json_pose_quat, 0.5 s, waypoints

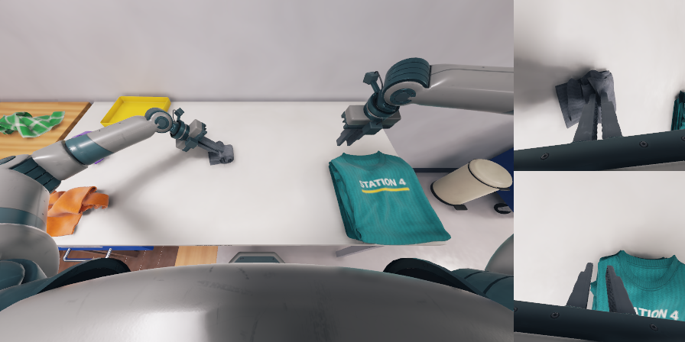R 536 -309 974, 25 0 -97, 1 -100 1, 24. L 604 164 842, 16 -60 -79, 20 -76 62, 7. Base. Head 0 57. Camera 125 0 1426, 54 0 -84, 0 -100 0
{"right": {"position": [0.536, -0.309, 0.974], "rotation": [0.003, 0.992, 0.005, 0.128], "gripper": 0.024}, "left": {"position": [0.604, 0.164, 0.842], "rotation": [0.324, 0.937, 0.121, 0.042], "gripper": 0.007}, "base": [0.000, 0.000, 0.000], "head": [0.001, 1.000]}

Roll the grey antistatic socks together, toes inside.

{"left": {"rotation": [0.325, 0.937, 0.121, 0.042], "gripper": 0.024}, "head": [-0.001, 0.999]}
